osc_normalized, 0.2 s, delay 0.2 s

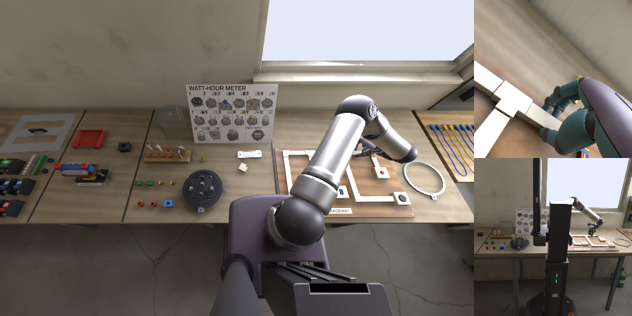R 435 -465 878, 2 -1 -100, 100 4 2, 17, tips 17 29 124, 29 60 124, 9 60 125, -10 43 57, -22 42 52. Base. Head 0 63. Camera 4 152 1658, 45 0 -89, 0 -100 0

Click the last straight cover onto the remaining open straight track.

[-0.003, 0.006, 0.005, -0.003, -0.002, 0.000, 0.96, 0.000, 0.000, 0.000, 0.000, 0.000, 0.000, 0.000, 0.000, 0.000, 0.000, 0.000, 0.000, 0.000, 0.000, 0.000, 0.000, 0.000, 0.000, 0.000, 0.000]
